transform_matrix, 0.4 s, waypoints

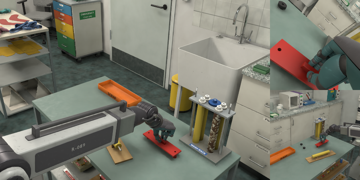R 653 232 46, 2 -1 -100, 96 29 2, 7, tips 15 36 121, 23 58 122, 7 58 123, -8 28 64, -17 31 57. Base. Camera 147 -568 818, 37 79 -49, 91 -41 2
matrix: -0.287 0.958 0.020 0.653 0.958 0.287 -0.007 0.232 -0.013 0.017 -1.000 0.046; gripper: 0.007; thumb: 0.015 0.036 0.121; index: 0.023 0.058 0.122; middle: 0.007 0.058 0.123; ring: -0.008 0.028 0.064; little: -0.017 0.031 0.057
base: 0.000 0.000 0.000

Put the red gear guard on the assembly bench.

matrix: -0.287 0.958 0.019 0.654 0.958 0.287 -0.008 0.232 -0.013 0.016 -1.000 0.046; gripper: 0.009; thumb: 0.015 0.035 0.121; index: 0.023 0.059 0.122; middle: 0.006 0.059 0.122; ring: -0.008 0.029 0.064
